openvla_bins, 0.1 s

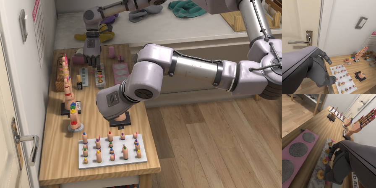R -199 -123 2171, 5 81 58, -2 58 -81, 10, tips 15 29 109, 22 63 105, 5 44 74, -11 40 66, -27 38 59. L -71 28 1307, 11 26 96, 98 -20 -6, 24, tips 15 -20 125, 23 -73 125, 5 -43 74, -11 -40 66, -27 -38 59. Base. Camera 949, -5 -88 -47

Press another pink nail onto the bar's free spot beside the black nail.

128 128 128 128 128 128 31 128 128 128 128 129 129 128 128 128 128 128 128 128 128 128 128 128 128 128 128 128 62 128 128 128 128 128 128 128 128 128 128 128 128 128 128 128 128 128 128
